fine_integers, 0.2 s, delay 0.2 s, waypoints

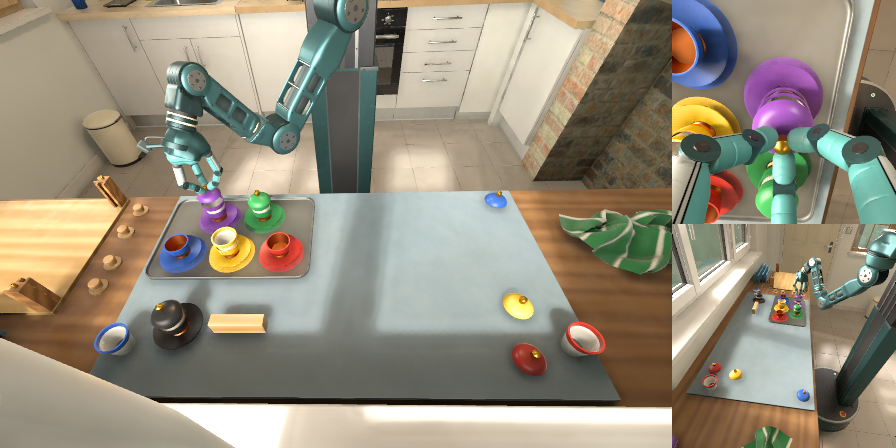R 383 -349 141, 0 0 -100, -89 45 0, 9, tips 0 -15 151, 11 6 150, -10 6 151. Base. Camera 947 -1 628, -66 -3 -75, -1 100 -4
38271,-34883,14069,16502,-26732,56,933,0,-1450,15130,1070,618,15045,-1042,602,15055,0,0,0

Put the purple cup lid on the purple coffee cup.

38349,-34832,12253,16652,-26630,-55,0,0,-885,14885,412,242,14718,-372,219,14711,-37,1,-3
